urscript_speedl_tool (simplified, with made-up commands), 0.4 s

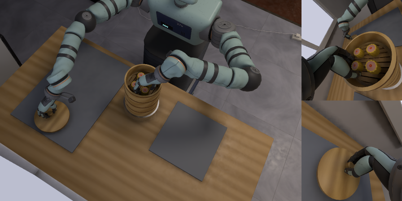R -360 1062 447, 0 100 0, -79 0 -61, 15, tips 12 25 104, 18 53 105, 3 52 105. L 42 897 494, 0 100 0, 98 0 17, 38, tips 13 -14 105, 18 -65 106, 3 -64 105. Base. Camera 1916, 6 89 44, 100 -7 0

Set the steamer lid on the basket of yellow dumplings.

right: speedl(in_tool([-0.001, 0.000, 0.000, 0.00, 0.00, 0.00]), a=5)
right: rq_move(254)
right: set_thumb([0.000, 0.000, 0.000])
right: set_index([0.000, 0.000, 0.000])
right: set_middle([0.000, 0.000, 0.000])
left: speedl(in_tool([-0.072, 0.088, -0.099, -0.01, -0.01, -0.17]), a=5)
left: rq_move(135)
left: set_thumb([0.000, 0.000, 0.000])
left: set_index([0.000, 0.000, 0.000])
left: set_middle([0.000, 0.000, 0.000])
set_base([0.000, 0.000, 0.000])
